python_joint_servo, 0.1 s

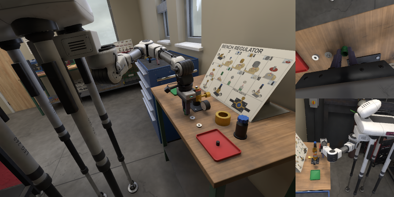R joints -52 96 99 135 -88 -79 -82, 570 -85 875, 0 0 -100, 1 100 0, 20. Torso joints 654. Base. Camera 309 -633 1282, 12 88 -46, 96 -22 -17
arm.servo_j([-0.904, 1.680, 1.729, 2.349, -1.541, -1.384, -1.430])
arm.gripper.move(0.020)
torso.move(0.654)
base.move(0.000, 0.000, 0.000)

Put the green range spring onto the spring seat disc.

arm.servo_j([-0.906, 1.685, 1.717, 2.351, -1.552, -1.390, -1.429])
arm.gripper.move(0.000)
